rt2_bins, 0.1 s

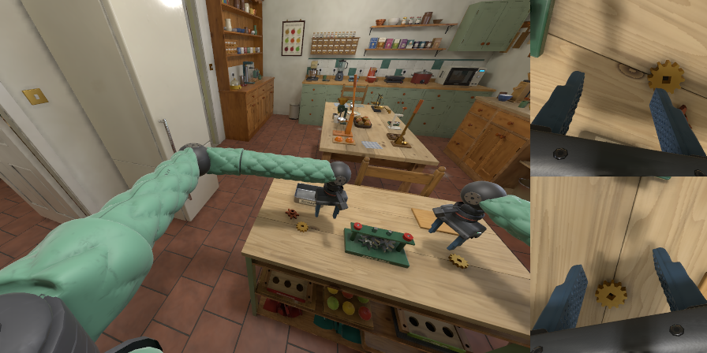R 729 -466 927, 0 1 -100, 89 46 0, 62. L 720 -56 927, 0 1 -100, -20 98 1, 62. Base. Camera 148 23 1499, 77 25 -58, 31 -95 -1

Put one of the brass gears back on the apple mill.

0 130 113 120 129 128 126 111 129 144 117 128 128 126 111 128 128 128
